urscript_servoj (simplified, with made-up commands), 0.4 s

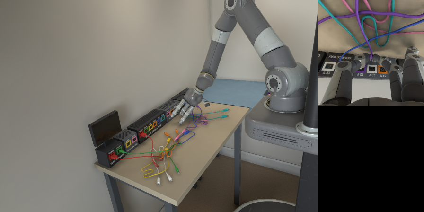R joints 28 37 13 124 -35 -16 -75, 631 -96 37, 57 10 -82, -17 99 0, 6, tips 0 -15 175, 30 106 172, 0 14 178, -30 109 169. Torso joints 745. Base. Camera -143 940 653, 63 -67 -40, -76 -64 -13
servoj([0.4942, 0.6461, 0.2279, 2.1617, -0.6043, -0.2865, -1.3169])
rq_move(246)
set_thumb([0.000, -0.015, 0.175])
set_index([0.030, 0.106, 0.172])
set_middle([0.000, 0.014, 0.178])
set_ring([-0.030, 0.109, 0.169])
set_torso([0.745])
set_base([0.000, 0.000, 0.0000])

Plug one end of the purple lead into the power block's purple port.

servoj([0.8427, 0.7503, 0.6134, 2.1650, -1.0647, -0.1139, -1.3516])
rq_move(255)
set_thumb([0.000, 0.003, 0.167])
set_index([0.030, 0.109, 0.169])
set_middle([0.000, -0.016, 0.163])
set_ring([-0.030, 0.099, 0.175])
set_torso([0.747])
